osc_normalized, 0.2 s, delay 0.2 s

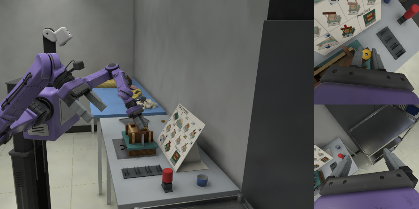R 471 -559 1245, 74 -5 -67, -10 -99 -4, 94. L 526 100 961, 55 -24 -80, -40 -92 0, 26. Base. Camera 759 -1408 1526, -10 96 -27, 99 11 3

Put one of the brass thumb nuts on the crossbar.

[0.000, 0.000, 0.000, 0.000, 0.000, 0.000, -1.00, -0.001, -0.002, 0.001, 0.000, 0.000, 0.000, 0.13, 0.000, 0.000, 0.000]
